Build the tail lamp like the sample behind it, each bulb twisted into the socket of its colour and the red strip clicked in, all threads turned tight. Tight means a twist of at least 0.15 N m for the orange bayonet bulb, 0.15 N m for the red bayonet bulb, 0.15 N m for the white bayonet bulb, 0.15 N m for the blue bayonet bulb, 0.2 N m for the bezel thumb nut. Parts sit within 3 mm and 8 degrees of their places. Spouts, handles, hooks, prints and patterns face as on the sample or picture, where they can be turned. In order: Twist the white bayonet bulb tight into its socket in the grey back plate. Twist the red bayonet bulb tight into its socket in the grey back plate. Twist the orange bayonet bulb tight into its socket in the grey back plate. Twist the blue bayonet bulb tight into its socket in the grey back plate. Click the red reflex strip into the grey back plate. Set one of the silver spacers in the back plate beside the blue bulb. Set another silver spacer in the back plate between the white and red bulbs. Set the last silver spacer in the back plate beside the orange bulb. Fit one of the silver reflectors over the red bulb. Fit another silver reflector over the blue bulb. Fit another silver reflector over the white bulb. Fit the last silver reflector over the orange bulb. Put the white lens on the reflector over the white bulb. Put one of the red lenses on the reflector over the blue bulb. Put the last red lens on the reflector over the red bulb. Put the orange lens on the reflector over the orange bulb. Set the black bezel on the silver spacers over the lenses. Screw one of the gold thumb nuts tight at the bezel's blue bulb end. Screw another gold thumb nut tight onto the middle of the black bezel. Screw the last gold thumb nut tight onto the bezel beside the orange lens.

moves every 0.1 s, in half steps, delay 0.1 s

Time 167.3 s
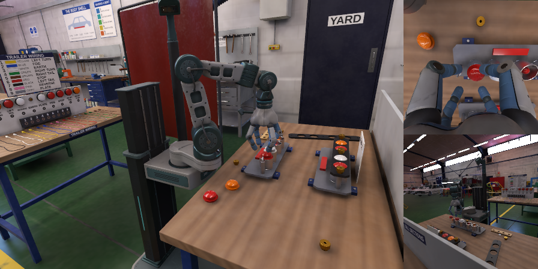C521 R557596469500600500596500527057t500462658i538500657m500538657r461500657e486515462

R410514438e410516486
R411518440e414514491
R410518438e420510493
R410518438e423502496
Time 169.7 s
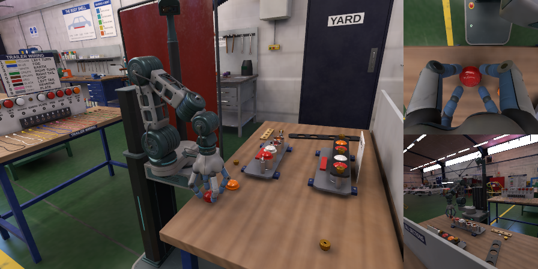C521 R501623430500600500596500527058t500462658i538500657m500539657r462500658e452514460

R500504500t500512500i489500500r513500500
Rt500506500i494500500m500494500r506500500
Ri498500499m500499499r503500499
Rt500506498i491500497m500492497r509500496
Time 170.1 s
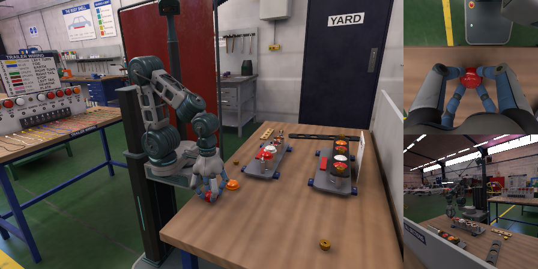C521 R501624430500600500596500527039t500472658i530500658m500530657r472500658e452514460

Rt500510495i484500493m500484493r516500492
Rt500513494i480500492m500480492r520500491
hold
R500496500i481500492
R500484500
R503466503
R511444510
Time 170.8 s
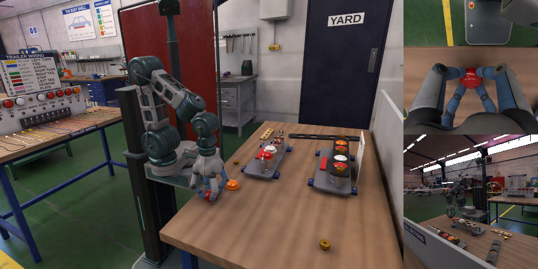C521 R501622430500600500596500527038t500473657i529500657m500529657r472500657e451514461

R523428522e468502508
R542430538e483498497
R555442554
R569460565
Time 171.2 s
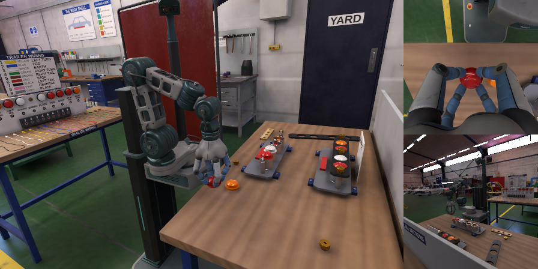C521 R506609435500600499596500526038t500473657i529500657m500529657r472500657e446515462

R574474570
R575484571
R577486572
R577486572
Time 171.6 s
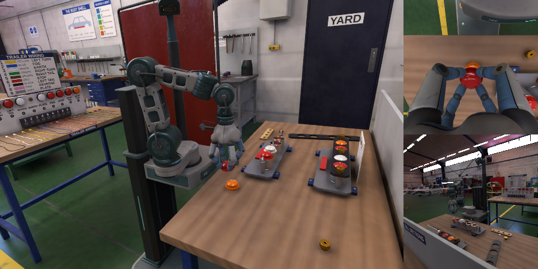C521 R521602449500600499596500526038t500473657i529500657m500529657r472500657e453515456

R575486573
R575488573
R576488571
R576486571
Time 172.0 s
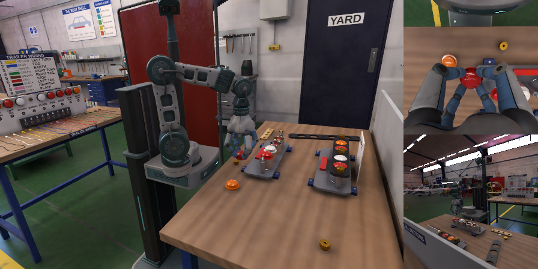C521 R537599465500600499596501526038t500473657i529500657m500529657r472500657e469514453

R575486571
R575486571
R577486572
R577486572
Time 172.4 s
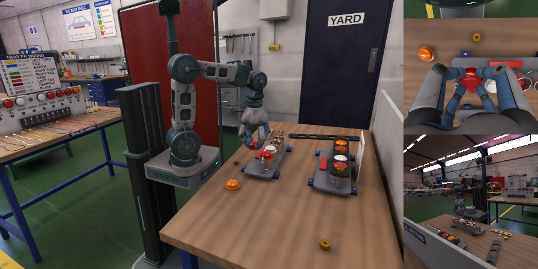C521 R553597480500600499596501526038t500473657i529500657m500529657r472500657e487514457

R575486571e579518538
R575488571
R574490570
R572498566
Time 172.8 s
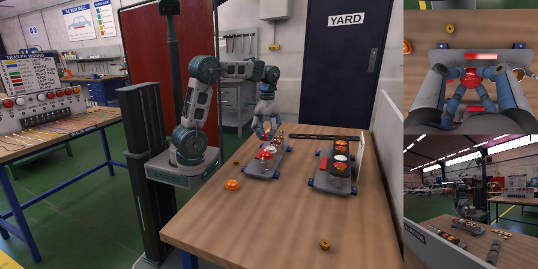C521 R569594495499600499596501526038t500473657i529500657m500529657r472500657e505518465

R562508558
R540516539
R523520520
R508514507
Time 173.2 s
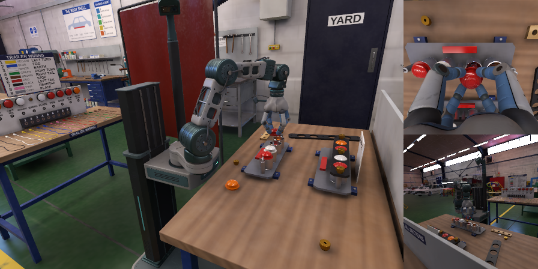C521 R582595507499600500596501527038t500473657i529500657m500529657r472500657e519522473

hold
hold
hold
hold
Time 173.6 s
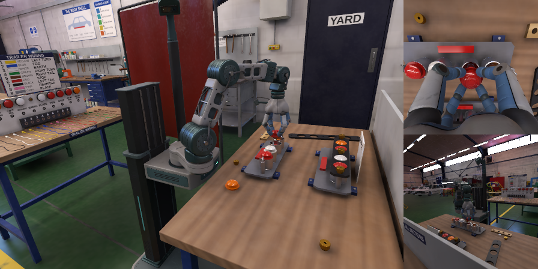C521 R583597508500600500596500526038t500473657i529500657m500529657r472500657e520522474

R499512498
R499524498
R499530498
R500532500
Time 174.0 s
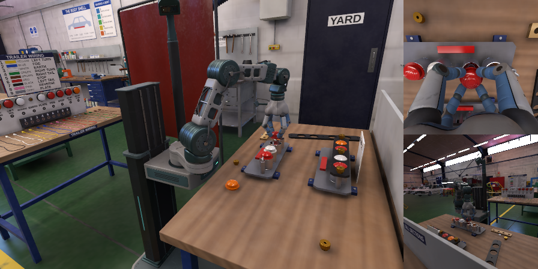C521 R583599508500600500596500526038t500473657i529500657m500529657r472500657e520522474

R500530500
R500528500
R500520500
R500510500
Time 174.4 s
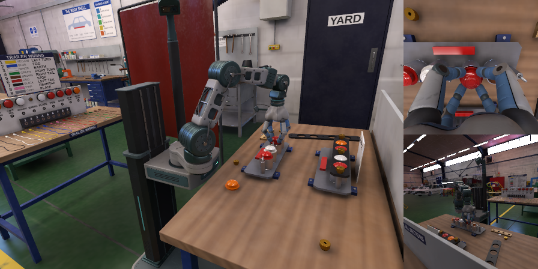C521 R583606508500600500596500526038t500473657i529500657m500529657r472500657e521523474

hold
R499502498
hold
R500500500
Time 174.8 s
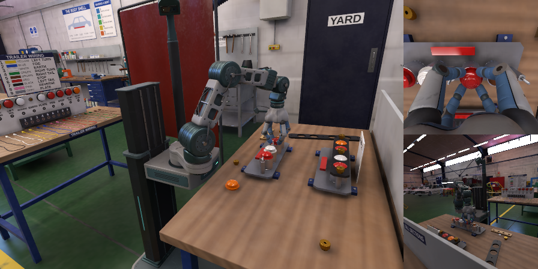C521 R583607508500600500596500526038t500473657i529500657m500529657r472500657e521524474

Rt500509496i486501494m500485494r514501494
R500498500t500503499i495500498m500495498r505500498
R500496500t500499500i501500500m500501500r499500500
R500488500t500497500i503500500m500503500r497500500
R500480500t500495500i505500500m500505500r495500500
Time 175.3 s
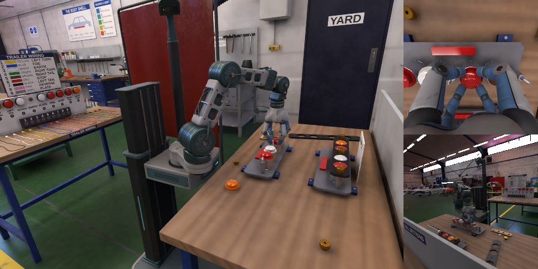C521 R583607508500600500596500526040t500472657i530500658m500530657r471500658e521524474

R500470500t500491500i508500500m500509500r491500500
R500468500t500493500i506500500m500506500r493500500
R500478500i503500500m500503500
hold
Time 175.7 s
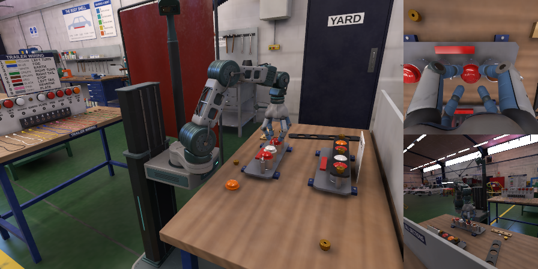C521 R583601508500600500596500526055t500463657i537500658m500538657r464500658e520522474

hold
hold
R491482489t500499500i501500500r499500500
R476468476
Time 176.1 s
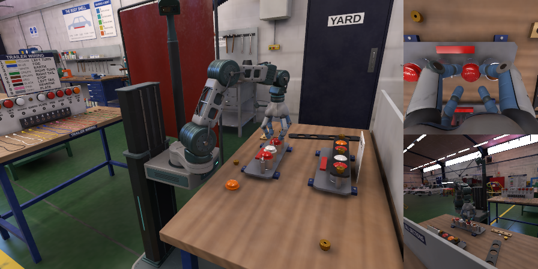C521 R583600508500600500596500527057t500462657i538500658m500538657r462500658e520522474

R451472452
R433486432
R422498421
R419504419
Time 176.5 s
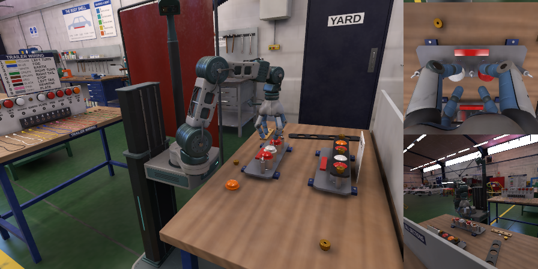C521 R572595496501600500596499527058t500461657i538500658m500538657r462500658e510518467

R421508420
R421508420
R421508420
R421506420
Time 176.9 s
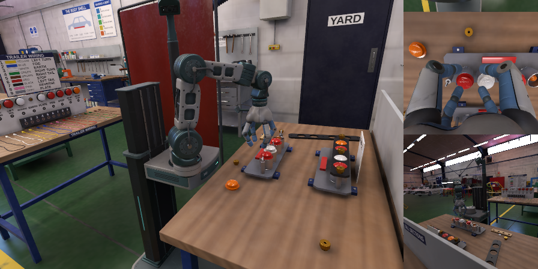C521 R555597479501600500596499527058t500461657i538500658m500538657r462500658e490515458

R421506420
R421508420
R424508421
R425512422
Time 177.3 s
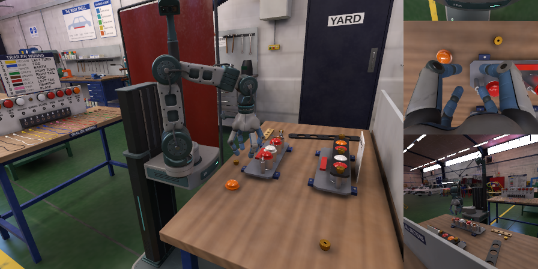C521 R538599462501600500596499527058t500461657i538500658m500538657r462500658e471514453

R430524429
R439536440
R463540462
R485536483
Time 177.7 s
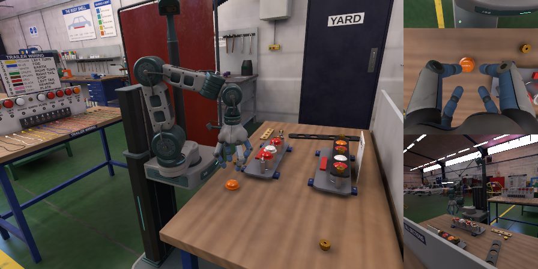C521 R524604448500600500596499526058t500461657i538500658m500538657r461500658e457514455

R497522495
hold
hold
hold
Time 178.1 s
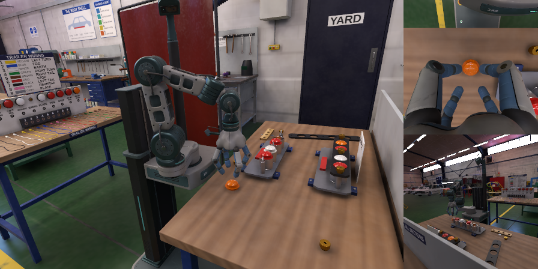C521 R523608447500600500596500527058t500461657i538500658m500538657r461500658e458514456

R500518500
R498538501
R498548501
R500548500
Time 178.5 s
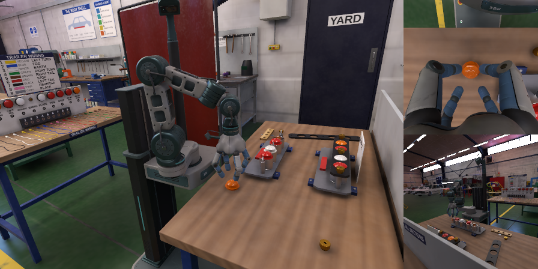C521 R523613447500600500596500527058t500461657i538500658m500538657r461500658e460514455

R500544500
R500536500
R500522500e513504505
R500512500t500506500i493500500m500494500r507500500e506504508
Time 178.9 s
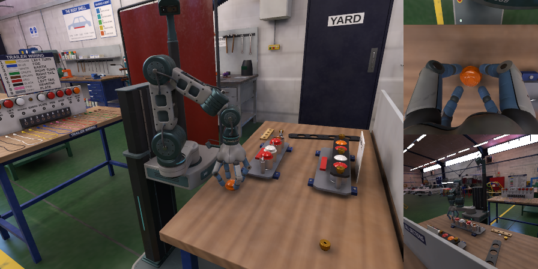C521 R523622447500600500596500527058t500461657i538500658m500538657r461500658e465514455

R498506501t500512500i487500500m500488500r513500500
R503504501t500512500i487500500m500488500r513500500
Rt500502499i496500499m500497499r504500499
Rt500504498i491500496m500492497r509500496
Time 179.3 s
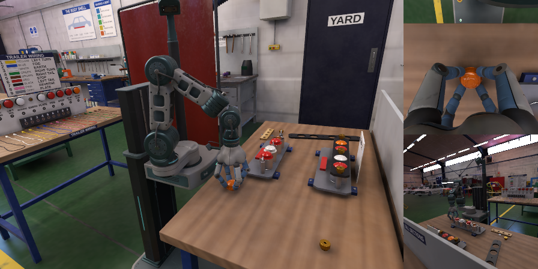C521 R523623447500600500596500527040t500471658i530500659m500530658r470500659e466514456

Rt500509495i484500492m500485493r516500492
Rt500512495i481500491m500482492r519500491
Ri482500492r518500492
Rt500510496
R500496500
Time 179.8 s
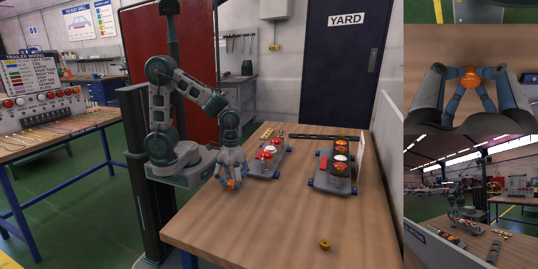C521 R523624447500600500596500527038t500472656i528500657m500529657r472500657e466514456

R500482500
R503464501
R505440506
R514422516
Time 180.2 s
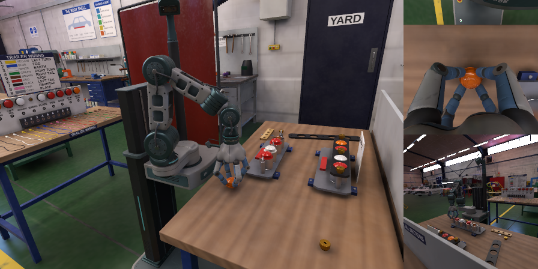C521 R523620447500600500596500527038t500472656i528500657m500529657r472500657e464514456

R528416531
R543422546
R558444564
R567468575
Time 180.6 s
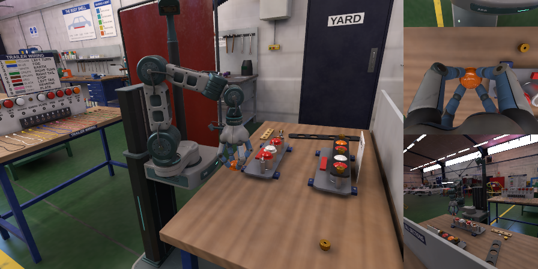C521 R529603453501600500596500526038t500472656i528500657m500529657r472500657e460514456

R574484580
R575488582
R573490583
R572490581
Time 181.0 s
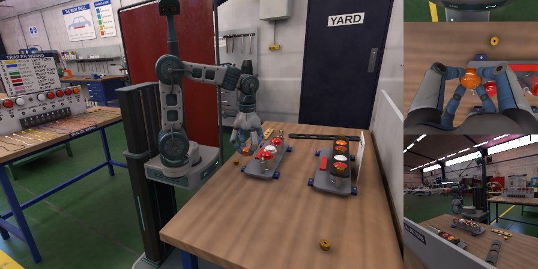C521 R543598469500600499596500526038t500472656i528500657m500529657r472500657e475514455

R572490581
R572490581
R572490581e581518538
R572490579
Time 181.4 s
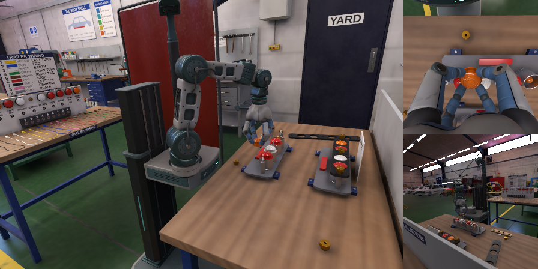C521 R559596487500600499596501526038t500472656i528500657m500529657r472500657e494516460

R572490579
R574490580
R574492580
R570492580
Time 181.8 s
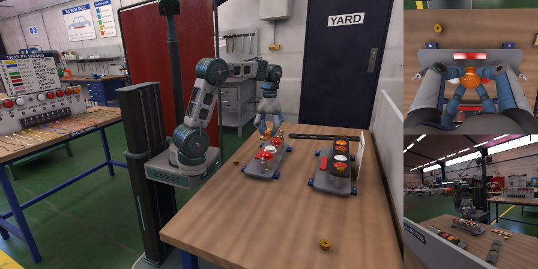C521 R574593504499600500596501526038t500472656i528500657m500529657r472500657e512520469

R566500573
R558510564
R540518543
R522522523
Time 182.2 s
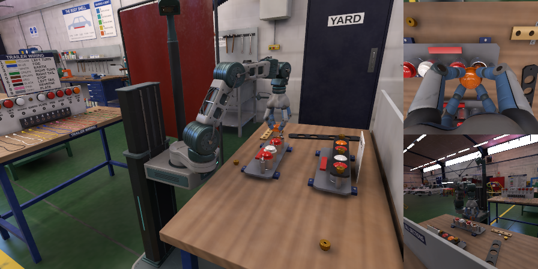C521 R588594519499600500596501526038t500472656i528500657m500529657r472500657e528526481

R508516507
hold
hold
hold
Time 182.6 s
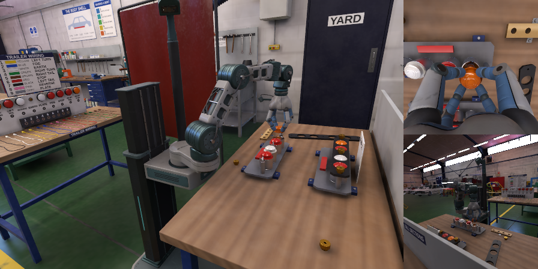C521 R591597523500600500596500526038t500472656i528500657m500529657r472500657e531527483

R499510498
R500524500e499510498
R500532500e502512499
R499532498e501510502
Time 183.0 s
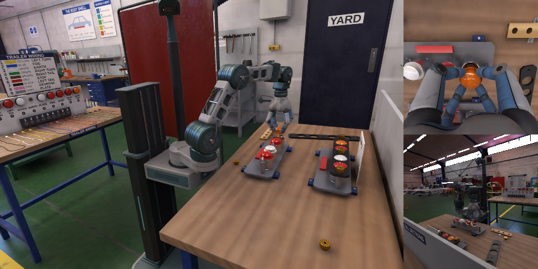C521 R591599523500600500596500527038t500472656i528500657m500529657r472500657e531528483

R497530499e498510501
R498528501e503508503
R500518500
R502512499
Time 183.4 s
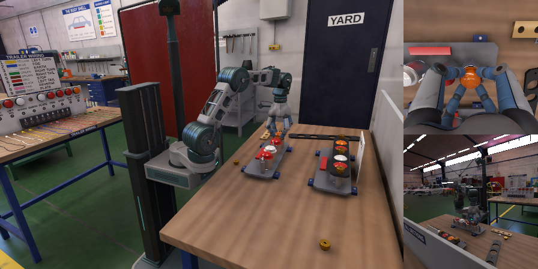C521 R591606523500600500596500527038t500472656i528500657m500529657r472500657e531530483

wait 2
Rt500509497
hold
Rt500507498i486500495m500487495r513500495
Rt500502499i495500498m500496498r505500498
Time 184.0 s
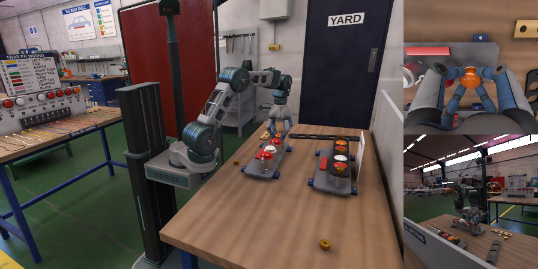C521 R591607522500600500596500526038t500471656i528500657m500529657r472500657e531530483

R500496500t500499500i501500500m500501500r499500500
R500488500t500497500i503500500m500503500r497500500
R500476500t500495500i505500500m500505500r495500500
R500458500t500493500i508500500m500507500r492500500
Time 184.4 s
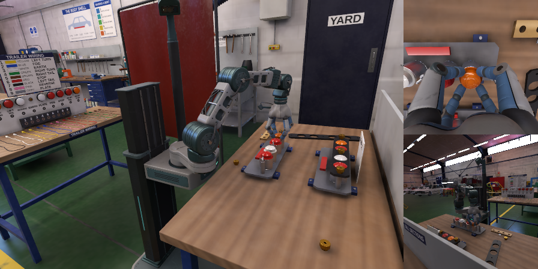C521 R591606522500600500596500526042t500470657i531500657m500531657r470500657e531530483

R498444501i506500500r494500500
R498446501
R500458500t500499501
R500478500
